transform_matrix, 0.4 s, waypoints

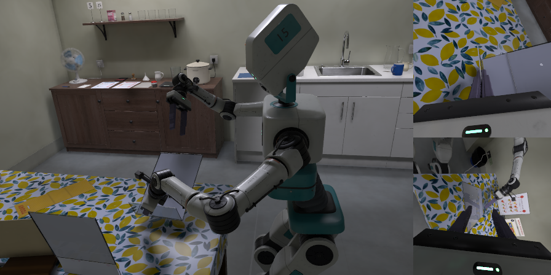R 517 -89 324, -8 73 -68, 42 64 64, 61. L 594 181 80, 47 -37 -80, -17 -93 33, 2. Base. Camera 129 1184 825, 18 -91 -38, -98 -18 -6
right matrix: -0.903 0.422 -0.081 0.517 0.234 0.642 0.730 -0.089 0.360 0.641 -0.678 0.324; gripper: 0.061
left matrix: 0.867 -0.174 0.468 0.594 0.013 -0.929 -0.370 0.181 0.499 0.327 -0.803 0.080; gripper: 0.002
base: 0.000 0.000 0.000

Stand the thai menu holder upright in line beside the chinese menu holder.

right matrix: -0.921 0.361 -0.145 0.516 0.138 0.651 0.746 -0.116 0.364 0.668 -0.650 0.306
left matrix: 0.865 -0.386 0.320 0.576 -0.079 -0.735 -0.674 0.138 0.496 0.558 -0.666 0.080; gripper: 0.000
